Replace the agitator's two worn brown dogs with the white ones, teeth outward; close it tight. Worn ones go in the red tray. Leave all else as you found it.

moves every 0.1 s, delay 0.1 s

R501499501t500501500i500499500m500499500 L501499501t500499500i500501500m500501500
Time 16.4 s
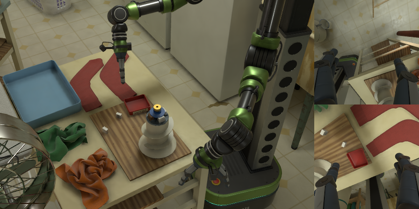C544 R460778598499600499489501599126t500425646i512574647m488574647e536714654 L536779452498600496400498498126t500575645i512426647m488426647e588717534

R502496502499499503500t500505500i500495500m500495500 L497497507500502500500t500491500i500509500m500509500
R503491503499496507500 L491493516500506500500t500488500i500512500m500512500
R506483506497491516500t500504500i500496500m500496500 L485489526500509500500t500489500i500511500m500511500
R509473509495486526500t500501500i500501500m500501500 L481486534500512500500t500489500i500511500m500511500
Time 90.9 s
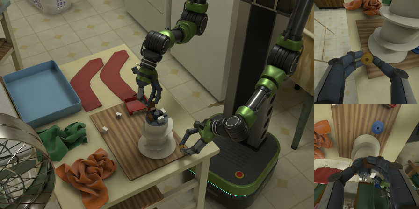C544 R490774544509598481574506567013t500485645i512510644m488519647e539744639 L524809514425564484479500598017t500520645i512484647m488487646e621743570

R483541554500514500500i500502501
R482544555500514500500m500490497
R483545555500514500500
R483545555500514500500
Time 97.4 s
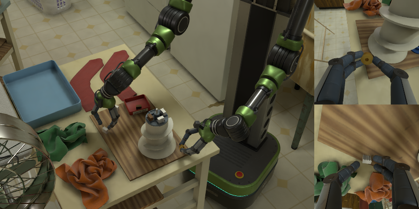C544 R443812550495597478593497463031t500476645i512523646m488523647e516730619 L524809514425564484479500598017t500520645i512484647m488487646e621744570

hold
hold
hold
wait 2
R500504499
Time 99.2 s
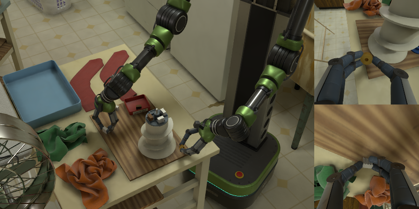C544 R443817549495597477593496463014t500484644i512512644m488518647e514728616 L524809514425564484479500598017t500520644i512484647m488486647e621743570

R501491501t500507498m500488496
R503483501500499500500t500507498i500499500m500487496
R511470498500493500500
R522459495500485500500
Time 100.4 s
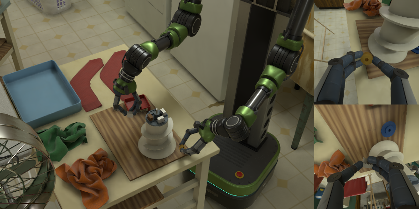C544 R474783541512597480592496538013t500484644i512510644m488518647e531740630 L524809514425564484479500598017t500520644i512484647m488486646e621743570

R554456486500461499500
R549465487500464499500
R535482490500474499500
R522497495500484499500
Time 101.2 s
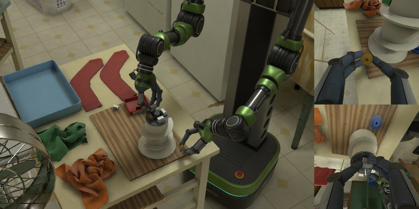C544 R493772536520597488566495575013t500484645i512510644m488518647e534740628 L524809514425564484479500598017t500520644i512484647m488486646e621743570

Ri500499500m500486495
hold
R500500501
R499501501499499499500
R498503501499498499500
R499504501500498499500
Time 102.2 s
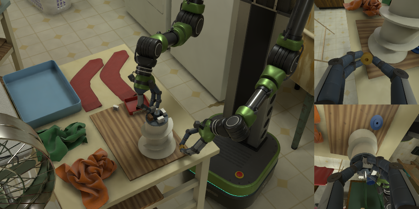C544 R492774536522597488564494576013t500484645i512509644m488518647e533740628 L524809514425564484479500598017t500520644i512484647m488486646e621743570

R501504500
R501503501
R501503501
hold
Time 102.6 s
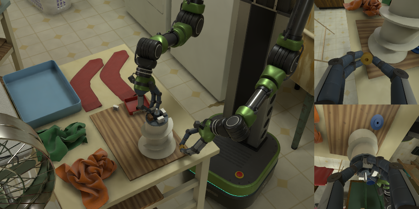C544 R492776535522597488564494576013t500484645i512509644m488518647e533740629 L524809514425564484479500598017t500520644i512484647m488486646e621743570

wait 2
R500500501t500503499m500493498
Rt500501500m500500501
Rt500498500i500502500m500502500
Rt500497500i500503500m500503500
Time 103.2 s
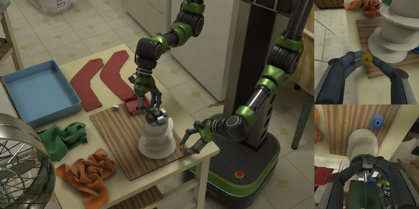C544 R492776535522597488564494576015t500483645i512510644m488520648e533740629 L524809514425564484479500598017t500520644i512484647m488486646e621743570

Rt500496500i500505500m500503499
hold
Rt500498500i500506501
Rt500498501i500506502 Lt500494498m500506497
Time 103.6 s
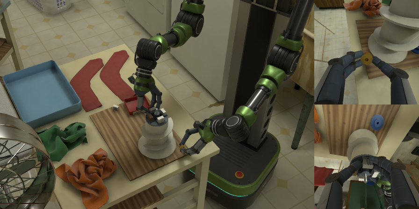C544 R492776535522597488564494576022t500479645i512514644m488522647e533740629 L524809514425564484479500598017t500520644i512484647m488486646e621743570

R501495501i500506502m500499500
R501488501m500499500
R500480501500504496500t500497500i500505501m500501500
R499474500500511489500
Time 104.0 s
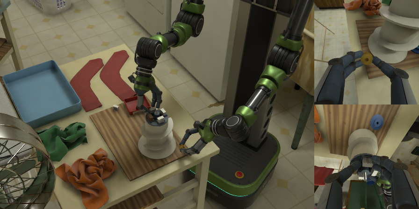C544 R492774535522597488564494576027t500478646i512520646m488522647e533740628 L524809514425564484479500598017t500520644i512484647m488487646e621743570

R498474499499520480500
R498479499498527473500 Li500507497
R498484499497532470500 Lt500493498i500508497
R498487500495534469500
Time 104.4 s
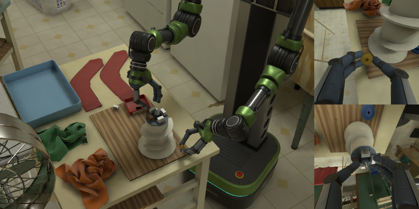C544 R492767535539590480576480562031t500475646i512523647m488524647e530739626 L524809514425564484479500598017t500520644i512484646m488487646e621743570

R498489500495536470500
R499490500495538472500 Lt500494499i500506498m500505499
R500491499496540473500
R500492499498541475500
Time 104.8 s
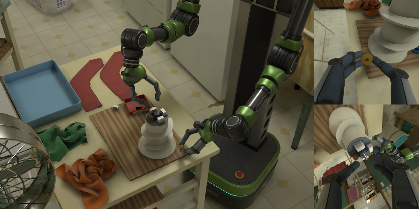C544 R492763534553571454585454526031t500475646i512523647m488524647e528740630 L524809514425564484479500598018t500521645i512484646m488487646e621743570

R500493499500541475500
R500494499501541475500
R501494499502540474500
R501495499501540473500
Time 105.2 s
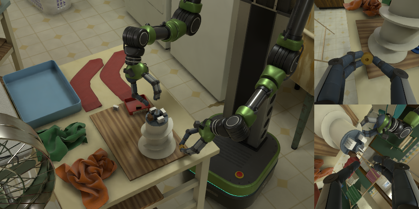C544 R492761533545557431572431490031t500475646i512523647m488524647e531742634 L524809514425564484479500598018t500521645i512484646m488487646e621743570

R502495498500539472500
R502496499498539472500
R502497498496539473500
R502498498495541476500
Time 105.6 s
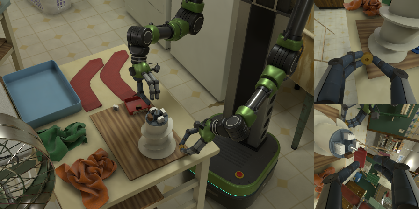C544 R492759531527545415539414467031t500475646i512523647m488524647e535744639 L524809514425564484479500598018t500521645i512484646m488487646e621743570

R503498497496543478500
R503498497499544480500
R504499497503544481500
R503499496506543479500
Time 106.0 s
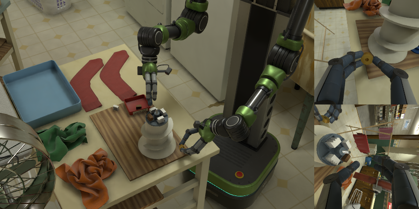C544 R492759530499540408506408460031t500475646i512523647m488524647e539745643 L524809514425564484479500598018t500521645i512484646m488487646e621743570

R502500496506541477500
R501501496505539473500
R501502497502539472500
R501502497498539471500
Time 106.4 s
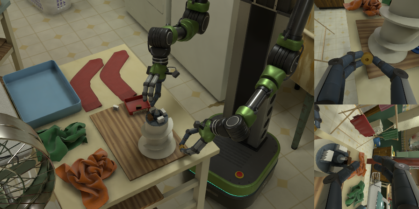C544 R491759528469550419459416464031t500475646i512523647m488524647e540745639 L524809514425564484479500598018t500521645i512484646m488487646e620743569

R502503497496539473500
R502503497494540474500
R502504496494541475500
R502505496494541476500
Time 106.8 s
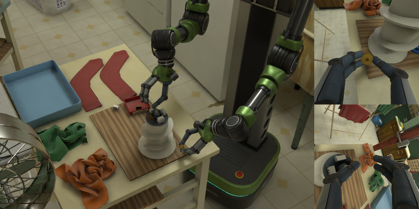C544 R491760528454557432430429489031t500475646i512523647m488524647e540744637 L524809514425564484479500598018t500521645i512484646m488487646e621743570

R502506496496541476500
R501506496498541475500 Lt500493497
R500507495501540473500
R499507495503538471500
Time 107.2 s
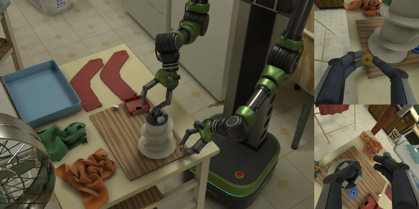C544 R491763526444568453417450526031t500475646i512523647m488524647e540743634 L524809514425564484479500598017t500520645i512484646m488487646e621743570

R499509495504536469500
R499510496503534469500
R499512497502529472500
R499513499500522478500
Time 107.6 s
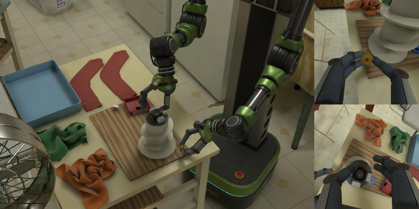C544 R491766525456586476422476557031t500475646i512523647m488524647e536740625 L524809514425564484479500598017t500520644i512484646m488487646e621743570

R500511500500514486500
hold
hold
R500500500499501499500
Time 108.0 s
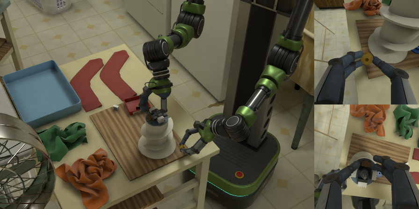C544 R491770525467593482429488569031t500475646i512523647m488524647e534738622 L524809514425564484479500598017t500520644i512484646m488487646e621743570

hold
hold
hold
R501505502500499500500
R502511502t500504500i500496500m500495500
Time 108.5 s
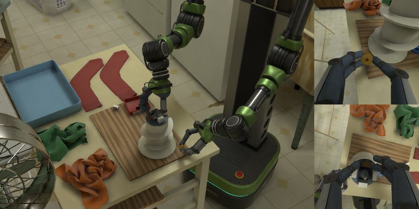C544 R491770524467593482429489570031t500475646i512523647m488524647e533738622 L524809514425564484479500598017t500520644i512484646m488487646e621743570

R502515502t500505500i500495500m500494500
R502515501t500505500i500495500m500494500
R501511501t500505500i500495500m500495500
Rt500502499i500498499m500497499
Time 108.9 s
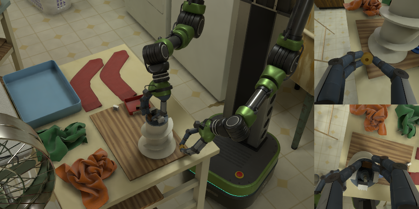C544 R491774524467593481429489569022t500480645i512519647m488519647e534738623 L524809514425564484479500598017t500520644i512484646m488487646e621743570

Rt500504498i500497499m500495498
Rt500506497i500496498m500493497
Rt500506498
Ri500497499m500493498
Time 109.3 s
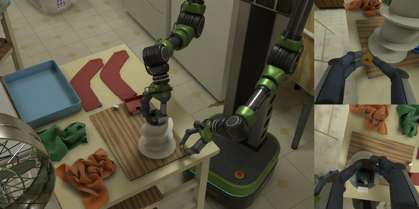C544 R491775525467593481429489569017t500482644i512515646m488518647e534739624 L524809514425564484479500598017t500520644i512484646m488487646e621743570

hold
hold
R501492501m500492498
R499485502
R490480508500499500500
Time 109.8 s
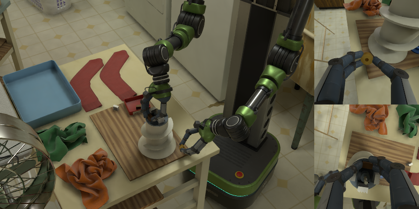C544 R491775525467593482428489569015t500483644i512513645m488518647e534739624 L524809514425564484479500598017t500520644i512484646m488487646e621743570

R480483516
R467498527500498500500
R460514537
R463528548500498500500
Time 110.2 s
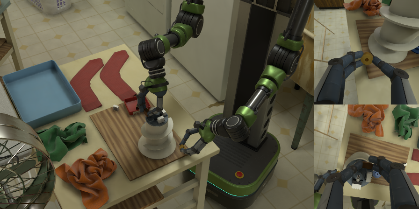C544 R486770528468593481428489568015t500483644i512513645m488518647e532738624 L524809514425564484479500598017t500520644i512484646m488487646e621743570

R471534556500498500500
R483537562500497500500
R493538564
R501538565500497500500
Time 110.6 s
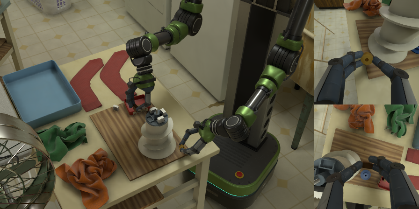C544 R476782547468593480426489566015t500483644i512513645m488518647e534744639 L524809514425564484479500598017t500520644i512484646m488487646e621743570

R505538566
R507538566500498500500
R507538566500498500500
R507538563500498500500
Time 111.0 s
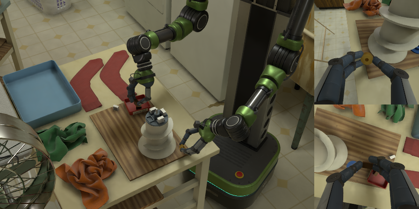C544 R477794567469593479424489564015t500483644i512513645m488518647e543747652 L524809514425564484479500598017t500520644i512484646m488487646e621743570

R507537559501498500500
R506532545501498501500
R505526530
R503517515
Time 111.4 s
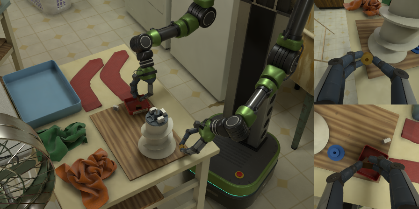C544 R478804583469593478423489563015t500483644i512513645m488518647e550748659 L524809514425564484479500598017t500520644i512484646m488487646e620743569

hold
R501503503500500500500
hold
hold
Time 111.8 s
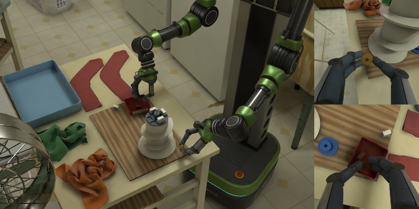C544 R479809587469593479422488562015t500483644i512513645m488518647e552748661 L524809514425564484479500598017t500520644i512484646m488487646e620743569

Rt500504499i500499500m500491497
R500500500
R500506500 Lt500494498m500506497
R500513499
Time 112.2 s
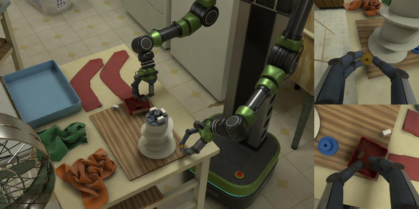C544 R479809587469593478422489562015t500483644i512512645m488518647e552748661 L524809514425564484479500598017t500520644i512484646m488487646e620743569

R501518499
R501519500
R501513500
hold
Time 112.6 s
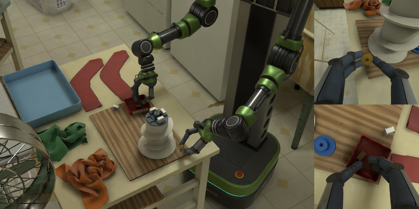C544 R479813586469593478422489562015t500483644i512512645m488518647e552748660 L524809514425564484479500598017t500521644i512484646m488487645e620743569

hold
R501501501
Lt500492498
hold
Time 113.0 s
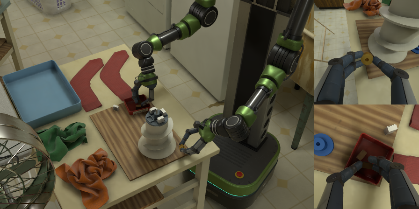C544 R479815586469593478422489562015t500483644i512512645m488518647e551748660 L524809514425564484479500598017t500521644i512484646m488487645e620743569

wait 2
Rt500503499m500495498
Rt500501500m500500501
Rt500498500i500502500m500502500
Rt500497500i500503500m500503500
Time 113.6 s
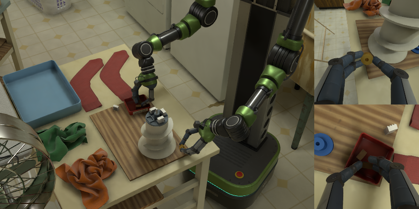C544 R479816587469593478422489562016t500482645i512512645m488519647e551748660 L524809514425564484479500598017t500520645i512484646m488487645e620743569

Rt500496500i500504500m500503499
Li500507498m500506498
Ri500505501
Ri500506502
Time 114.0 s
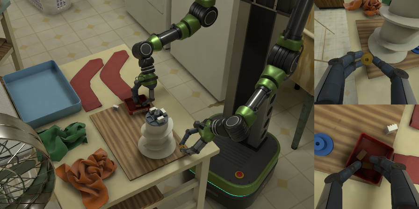C544 R479816587469593478422489562023t500478645i512516645m488522647e551748660 L524809514425564484479500598017t500520645i512484647m488487645e620743569

R501495500t500499501
R501489500
R496482500499497499500t500498500i500503500m500501500
R486478498498492499500t500498500i500503500
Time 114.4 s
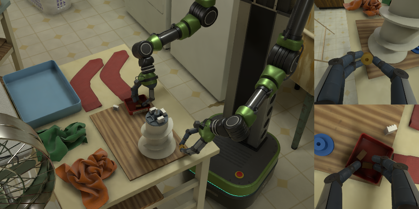C544 R479815586469593478422489562027t500477645i512521646m488522647e552748660 L524809514425564484479500598017t500520645i512484647m488487645e620743569

R475479496498486498500m500501500
R467486494497481497500
R461493493497478497500
R459497493497476496500
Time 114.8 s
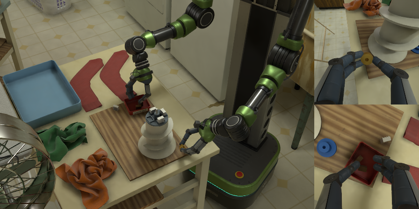C544 R473809585474593473415491552030t500476645i512523646m488523647e545748656 L524809514425564484479500598017t500520645i512484647m488487645e620743569

R457499493497475496500
R457500492497475496500
R463503493498478497500
R472506495498483497500
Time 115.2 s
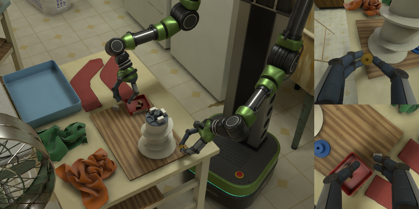C544 R460809583486592464404496528031t500476645i512523646m488523647e527744647 L524809514425564484479500598017t500520645i512484647m488487645e620743569

R483507497499489498500
R492505499
hold
hold
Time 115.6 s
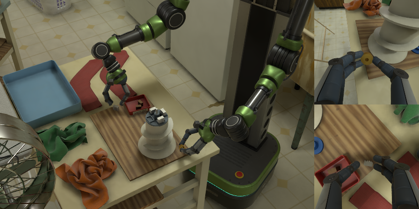C544 R453811581494592461401500513031t500476645i512523646m488523647e514738642 L524809514425564484479500598017t500520645i512484647m488487645e621743570

hold
hold
hold
R500505500
R500510500501500501500t500504500i500496500m500496500
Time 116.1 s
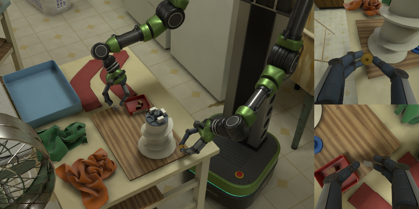C544 R452811581495592461401499513031t500476645i512523646m488523647e513738642 L524809514425564484479500598017t500520645i512484647m488487645e621743570

R500514500i500495500m500495500
R501514500t500505500m500495500
R501510500t500505500i500495500m500495500
Rt500501500i500499500m500499500
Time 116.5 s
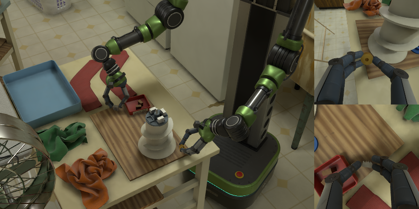C544 R452815581494592462401499513023t500479645i512519646m488519647e512737641 L524809514425564484479500598017t500520645i512484647m488487645e621743570

Rt500504499i500497499m500496499
Rt500508497i500495498m500493497
Rt500510496i500493498m500491497
R501499500t500508497
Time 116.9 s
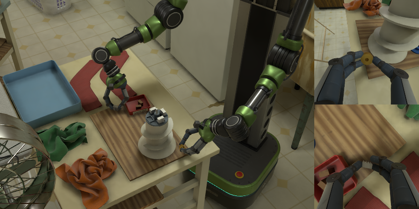C544 R452816581494592462401499513018t500482645i512516646m488518647e512737641 L524809514425564484479500598017t500520645i512484647m488487645e621743570

Rt500508498i500496499m500489497
Rt500507498
R501498500 Li500508497
R501492500t500507498i500499500m500487496
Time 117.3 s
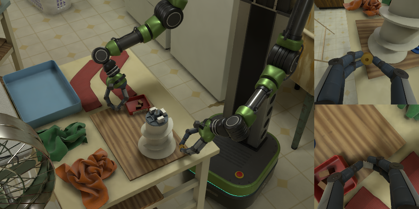C544 R452816581494592462401499513013t500484644i512510644m488519647e512737641 L524809514425564484479500598017t500520645i512484647m488487645e621743570

R502484499
R507472493500502500500
R512462485500505501500 Lt500494498i500506498m500504499
R521456474500509501500
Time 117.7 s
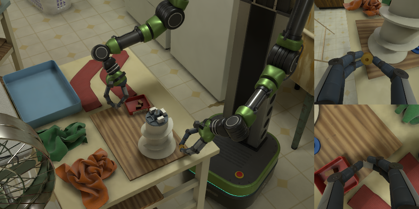C544 R453811580493592462401499514013t500484645i512509644m488519647e513737641 L524809514425564484479500598017t500520645i512485646m488487646e621743570

R527453465500513501500
R533452458500515501500
R535452455501516501500
R535452454501516501500
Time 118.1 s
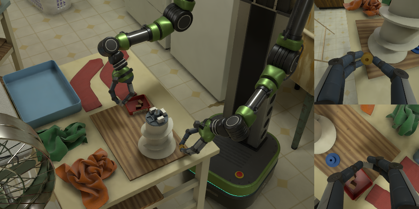C544 R460797569487593464404497527013t500484645i512509644m488519647e522741641 L524809514425564484479500598018t500520645i512484647m488487646e621743570

R535452454501516501500
R535452454500516501500
R536453454500516501500
R536455453500516501500
